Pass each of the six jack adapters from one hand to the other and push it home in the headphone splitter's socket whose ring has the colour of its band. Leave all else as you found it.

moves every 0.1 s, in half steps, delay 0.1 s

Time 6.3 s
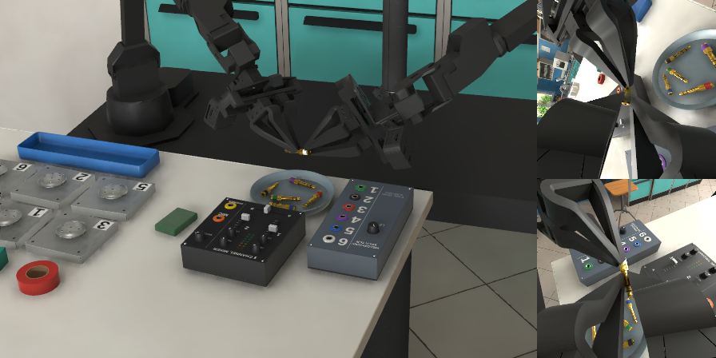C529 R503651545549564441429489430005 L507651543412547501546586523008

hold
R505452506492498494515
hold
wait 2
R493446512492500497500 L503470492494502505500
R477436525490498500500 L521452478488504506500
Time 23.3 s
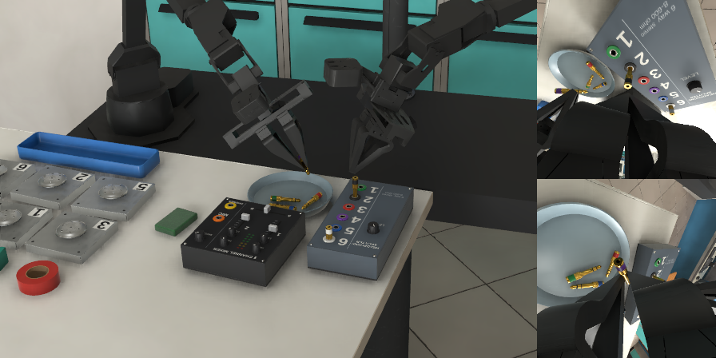C529 R507662554557576469578438491005 L523658539451587491519500402000

R496454458551570458500 L495512504500500500500
R496454458551568458500 L501530506501502496500
R496454458551566458500 L508540506500502493500
R496454458552564459500 L511546505501502491500
R497456460552562459500 L514556505503502490500
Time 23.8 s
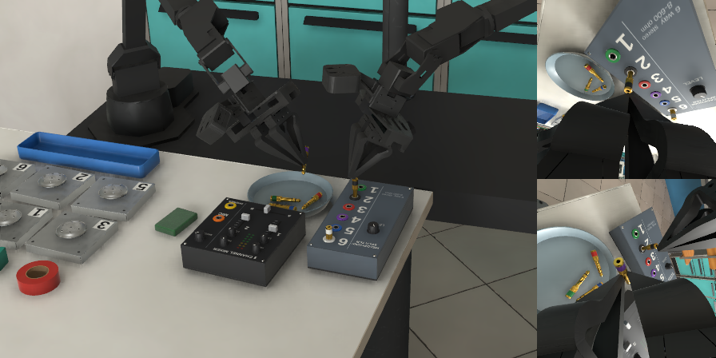C529 R506657547562572469543436437005 L523661539452587491519500402000

R498460466543552465500 L514560505
R498466472533540472500 L512560504503502490500
R500472480519524481500 L512556504
L509548504
R501476491
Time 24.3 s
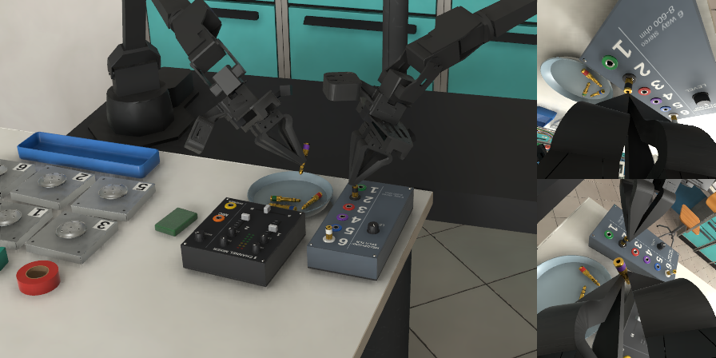C529 R505654543565569469514449415005 L523664539451587491519500402000

hold
hold
hold
R502480494 L500482503496502502524
L492428504486506509500
L485406514468514514500
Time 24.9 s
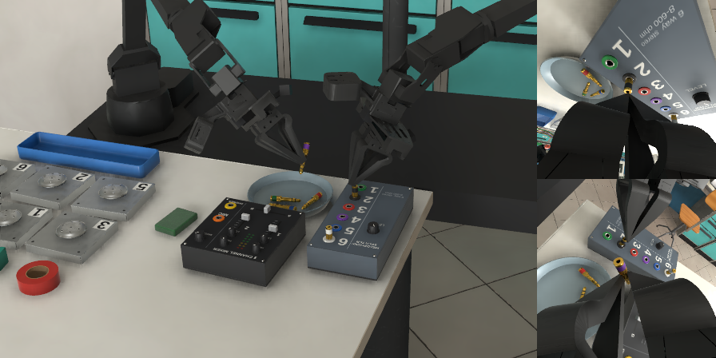C529 R505654542565569469513449415005 L523664539451587490519499402016

L476392527450524518500
L466380537432534525500
L463384544425542525500
L465392548422546525500
L463400547428544524500
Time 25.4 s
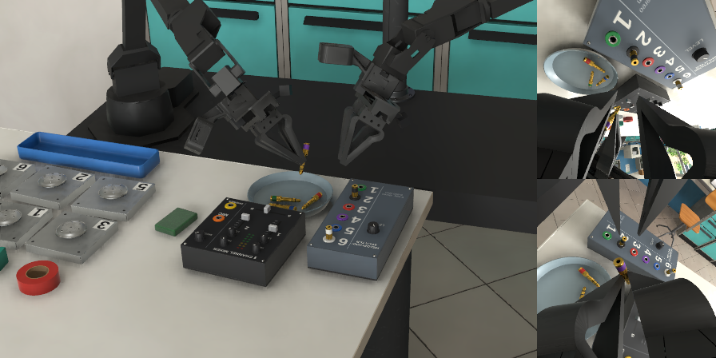C529 R505654542565569469513449415005 L518653544443577472502467406024

L461428533443536520500
L457460518462526514500
L467476508
L479488502
L484490501495504504500
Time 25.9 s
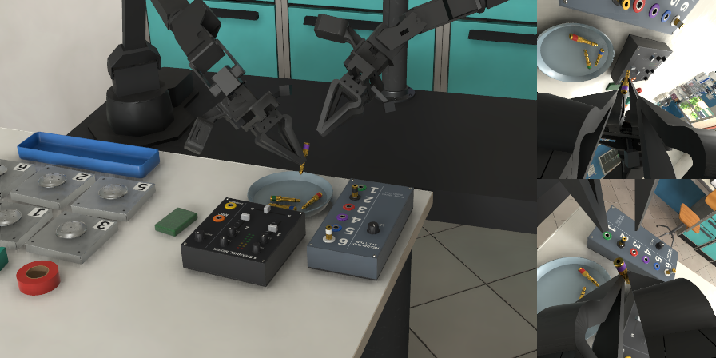C529 R505654542565569469513449415005 L512646548432563463488441420024

L490484500
hold
L490482500
L485488494
L477496488496500505500
L471500482
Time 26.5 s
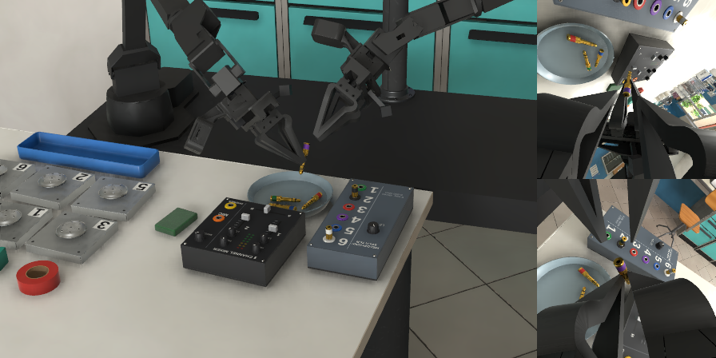C529 R505654542565569469513449415005 L511648548431563464487440421024

L473500480
L476496482
L479492487498500506476
hold
hold
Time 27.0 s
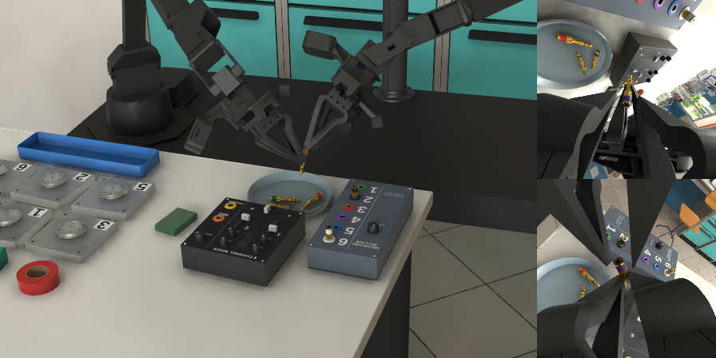C529 R505654542565569469513449415005 L507652546432563463486439422008

hold
hold
hold
R505480496497502498515
hold
hold
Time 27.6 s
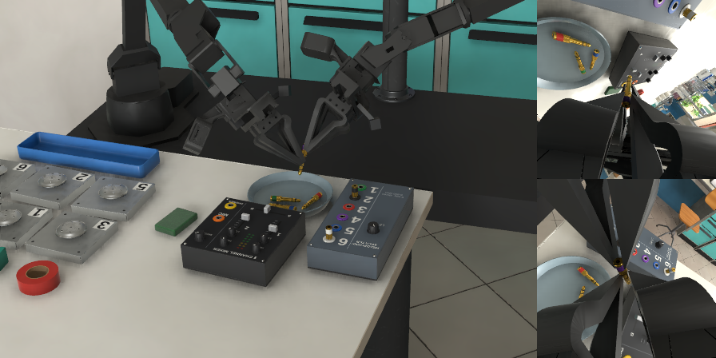C529 R505654542565569469513450415020 L507652546432563463486439422008

R505478496495500496500
R493464502 L498462499501496508500
R476436512492500497500 L510432503506492509500
R460424520502508497497 L524432488521480505500
R455424524519524494500 L533454458541462498500
R456454523542540493500 L540470428561448495500
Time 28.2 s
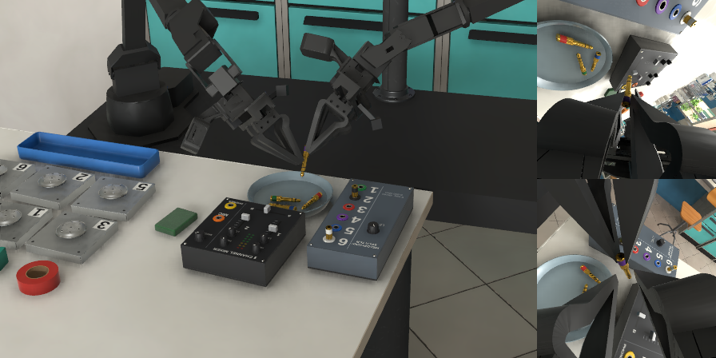C529 R502652543564570470511453413017 L509652545435567463490445417008

R463506520561552498500 L545482404575440493500
R470534518568556502500 L542500405579444493500
R477542515568560505500 L541506414575454495500
R479546515566562508500 L533512435561466498500
R481540516561564512500 L523524458540480500500
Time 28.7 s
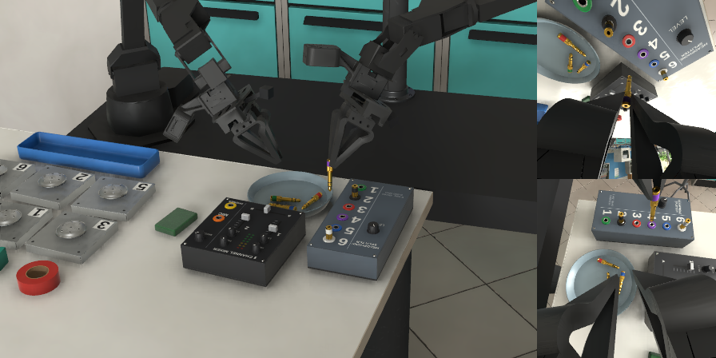C529 R495658548555582482476494403017 L517653530451585480520488403008

R489536512549554511500 L512526477523490499500
R500536503531538508500 L504514491509496501500
R510528497514520505500
R512514494
hold
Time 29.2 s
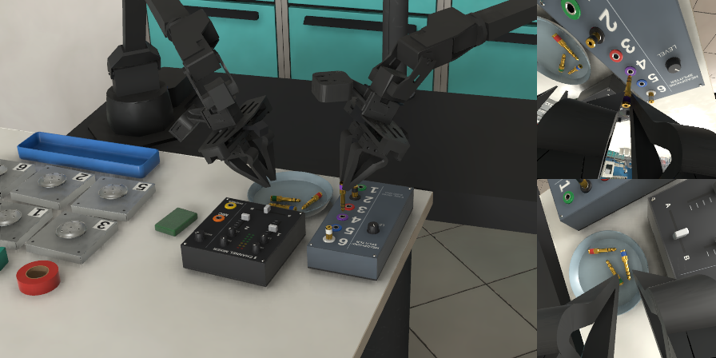C529 R493668550545589491448518417017 L520658526454588488527501404008

R506490492497502498500
hold
hold
R510496490 L499476502495500506500
R518510489496502499500 L498464503493500510500
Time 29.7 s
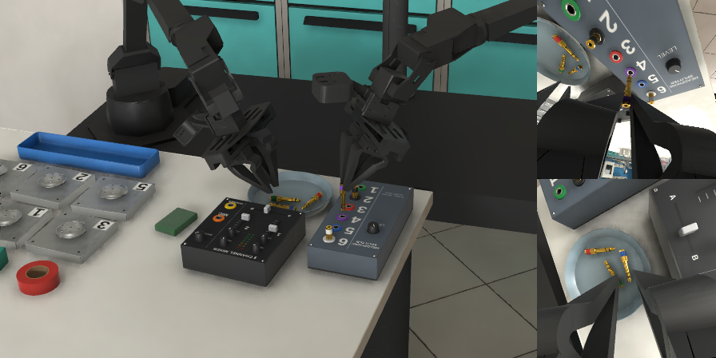C529 R494669550544589492448518417017 L520658526454588488527501404008

R521524491498502499500 L498468503
R524532495500502500500 L496476505494502508500
R517526497 L496492505496502505500
R512518497498500499500 L496506502498502503500
L496506502500500503500
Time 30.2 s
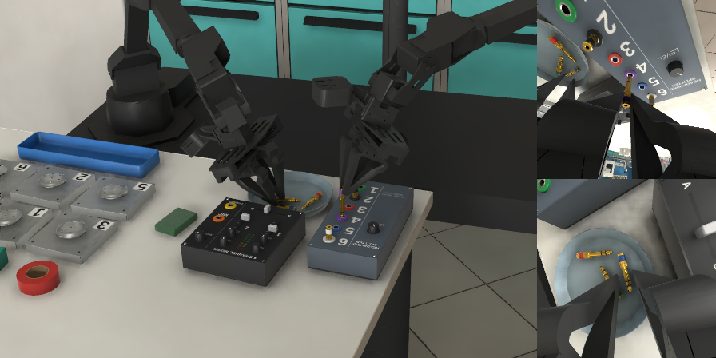C529 R497675549544590492447518417017 L519660526453588487526500403008

L496504502
R504496501
hold
R504494501498500499483
hold
